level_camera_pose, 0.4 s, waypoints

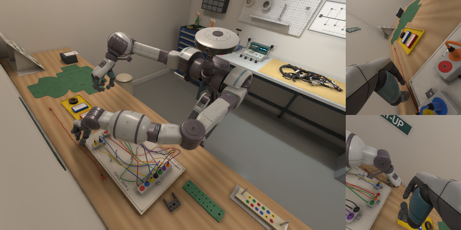R -324 522 740, -3 100 -2, -68 -4 -73, 3, tips 24 41 133, 27 75 135, 9 54 93. L -437 732 540, -30 90 -30, 73 2 -68, 10, tips 21 -36 153, 23 -79 155, 9 -54 93. Base. Camera 777, 7 67 74, 99 -11 0
R419631435497600498432496427003t500500500i500500500m500500500 L391683385470590470573502432010t500500500i500500500m500500500 B500500500

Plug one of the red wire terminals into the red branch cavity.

Rm499500500 L391690385469590470573502432010t500501500
